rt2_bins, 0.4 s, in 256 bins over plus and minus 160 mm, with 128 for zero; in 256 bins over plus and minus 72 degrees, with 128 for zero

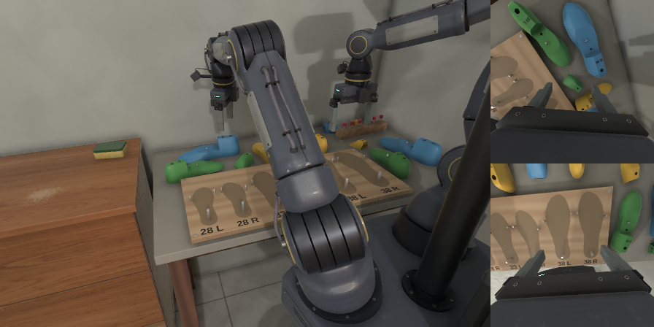R 377 -167 181, 0 0 -100, -17 -99 0, 110. L 621 135 173, 12 -3 -99, 72 -68 11, 77. Base. Camera -195 458 499, 79 -38 -49, -45 -89 -3

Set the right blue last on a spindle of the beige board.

0 128 128 128 128 128 128 0 192 118 84 119 126 171 81 128 128 128
